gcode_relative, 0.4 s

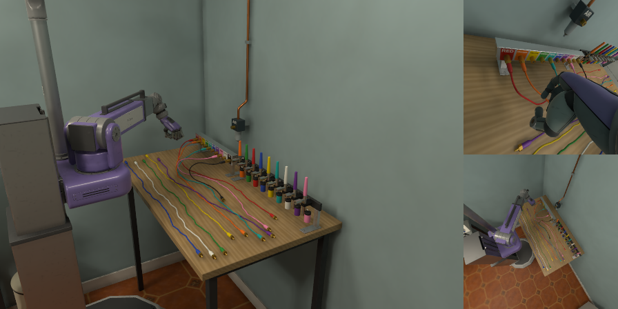R 514 379 108, -4 16 -99, 64 -75 -15, 6, tips 17 30 104, 18 66 105, 6 36 87, -9 31 78, -18 32 70. Base. Camera -190 -1332 742, 49 79 -36, 85 -53 0

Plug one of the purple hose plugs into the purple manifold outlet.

G91 G1 X-54.1 Y14.0 Z-37.1 A-3.5 B0.9 C24.8 S6.0
